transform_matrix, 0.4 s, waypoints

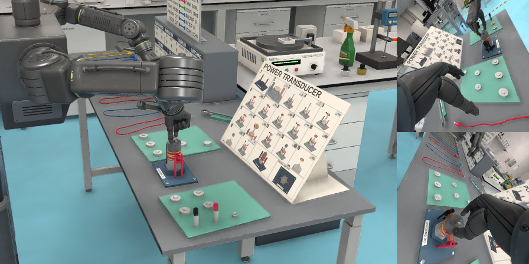R 421 -34 125, 1 2 -100, 55 83 3, 19, tips 13 17 104, 13 61 105, 6 37 61, -8 35 53, -18 34 48. L 443 258 184, 0 -1 -100, -54 84 -1, 76, tips 13 5 105, 20 -83 105, 5 -84 105, -8 -34 56, -17 -33 50. Base. Camera 9 -1325 753, 32 85 -41, 94 -35 2
right matrix: -0.833 0.553 0.015 0.421 0.554 0.832 0.024 -0.034 0.001 0.028 -1.000 0.125; gripper: 0.019; thumb: 0.013 0.017 0.104; index: 0.013 0.061 0.105; middle: 0.006 0.037 0.061; ring: -0.008 0.035 0.053; little: -0.018 0.034 0.048
left matrix: -0.840 -0.543 0.001 0.443 -0.543 0.840 -0.006 0.258 0.002 -0.005 -1.000 0.184; gripper: 0.076; thumb: 0.013 0.005 0.105; index: 0.020 -0.083 0.105; middle: 0.005 -0.084 0.105; ring: -0.008 -0.034 0.056; little: -0.017 -0.033 0.050
base: 0.000 0.000 0.000

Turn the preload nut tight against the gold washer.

right matrix: -0.833 0.554 0.014 0.421 0.554 0.832 0.024 -0.035 0.002 0.028 -1.000 0.130; gripper: 0.018; thumb: 0.013 0.018 0.105; index: 0.013 0.060 0.105; middle: 0.006 0.036 0.063; ring: -0.008 0.034 0.055; little: -0.017 0.033 0.050
left matrix: -0.840 -0.543 0.001 0.443 -0.543 0.840 -0.006 0.258 0.003 -0.006 -1.000 0.184; gripper: 0.075
